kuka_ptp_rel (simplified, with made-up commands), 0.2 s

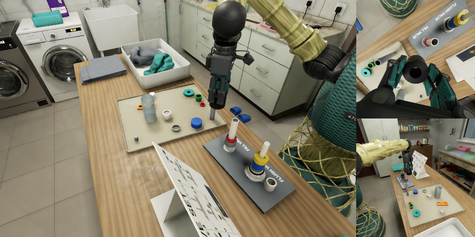R joints 150 47 42 104 -55 -85 99, 674 -313 232, 0 -1 -100, 87 49 0, 54. Torso joints 456. Camera 1102 39 612, -43 -60 -67, -79 61 -3

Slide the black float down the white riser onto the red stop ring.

PTP_REL {A1 -0.85, A2 -2.91, A3 1.28, A4 -0.37, A5 1.64, A6 0.99, A7 2.71}
GRIP(44.0)
